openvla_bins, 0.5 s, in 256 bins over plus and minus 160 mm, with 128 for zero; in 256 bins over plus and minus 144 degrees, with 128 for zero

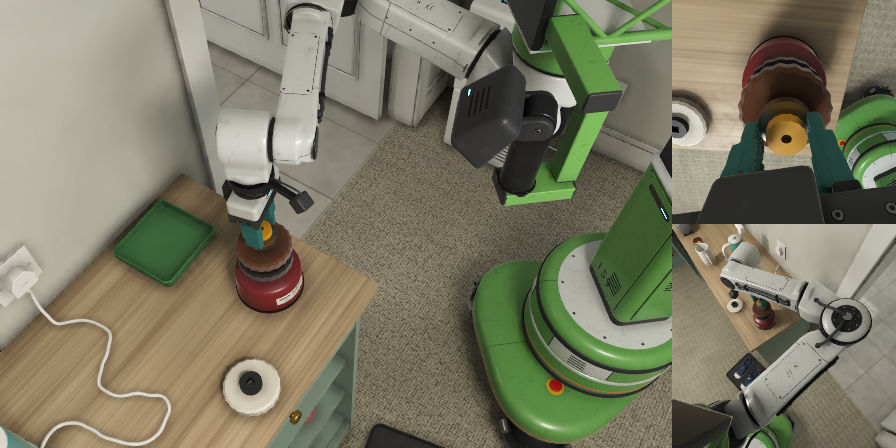R -125 8 1085, 0 57 82, 32 -78 54, 41. Base. Camera 1080, 0 -57 -82

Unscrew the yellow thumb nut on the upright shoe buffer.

128 128 128 128 132 134 0 128 128 128
